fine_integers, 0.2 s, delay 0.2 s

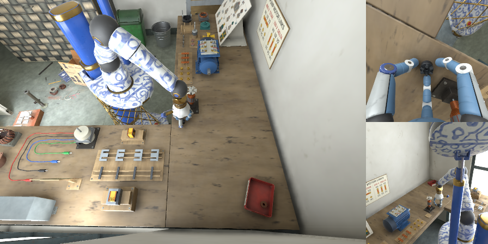R 501 64 16, 0 0 -100, -60 80 0, 42, tips 0 -29 147, 25 14 147, -25 15 147. Base. Camera 860 -264 812, -38 35 -86, 74 67 -5
50081,6428,1555,9979,-29754,-48,4155,0,-2868,14652,2505,1429,14659,-2481,1465,14688,0,0,0

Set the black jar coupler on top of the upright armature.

50028,6375,1534,10074,-29719,-49,2484,0,-1962,14652,1826,1031,14663,-1622,956,14695,24,-2,-1
